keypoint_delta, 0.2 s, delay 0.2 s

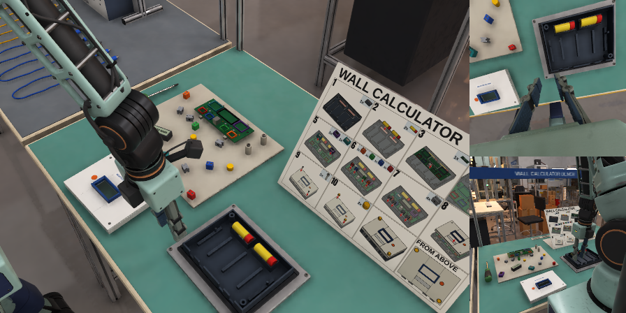R -121 686 475, 10 99 8, 69 -1 -73, 35. Base. Camera 790, 0 73 68, 100 0 0

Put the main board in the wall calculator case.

R517487570489502482500500511
